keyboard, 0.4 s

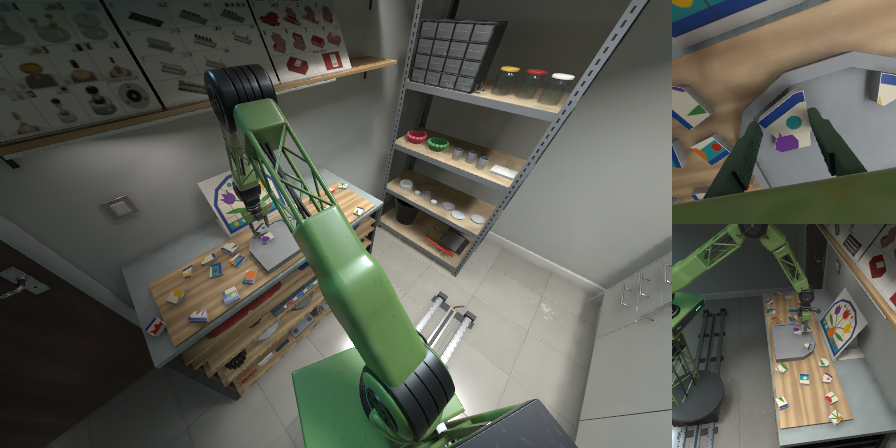R -363 782 754, 0 100 0, 74 0 67, 60. Base. Camera 1740, 0 70 71, 100 0 0

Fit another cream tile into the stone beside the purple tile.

> a1 f3 q1 x11
